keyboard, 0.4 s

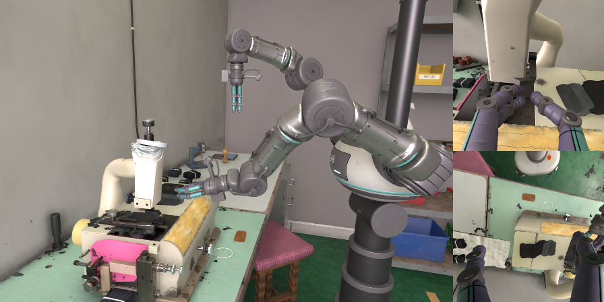R 27 73 874, 0 100 0, 2 0 -100, 83, tips 0 -50 96, 8 49 97, -8 49 97. L -99 254 688, -95 26 19, 19 0 98, 5, tips 0 8 96, 8 -9 98, -8 -8 96. Camera 466, 1 22 98, 100 -2 0

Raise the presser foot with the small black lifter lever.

L> a2 r16 x2 index 0 1 0
